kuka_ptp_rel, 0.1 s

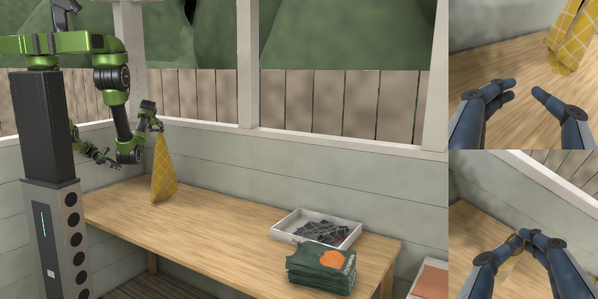R joints -21 10 118 21 -87 70, 613 -21 1241, 82 0 -57, 29 -86 42, 0, tips 0 -7 146, 12 2 147, -12 4 148. L joints 32 25 45 52 -114 -9, 562 298 979, 50 -65 -58, -75 -65 7, 24, tips 0 21 145, 12 -20 146, -12 -20 146. Torso joints 837. Base. Camera -1069 -1408 1659, 84 48 -25, 49 -87 -2

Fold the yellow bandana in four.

R: PTP_REL {A1 0.09, A2 0.00, A3 0.02, A4 0.06, A5 -0.04, A6 -0.06}
L: PTP_REL {A1 -0.03, A2 0.06, A3 -0.06, A4 -0.02, A5 -0.08, A6 0.05}
L: GRIP(24.2)
